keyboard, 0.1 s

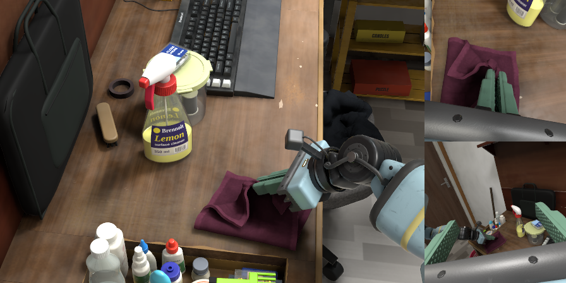R 367 346 1056, -78 7 -62, -62 2 78, 110. L 87 790 671, -68 65 34, 46 1 89, 4. Camera 852, 0 71 70, 100 0 0

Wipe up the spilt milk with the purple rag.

L> d1 f8 w2 q4 x4
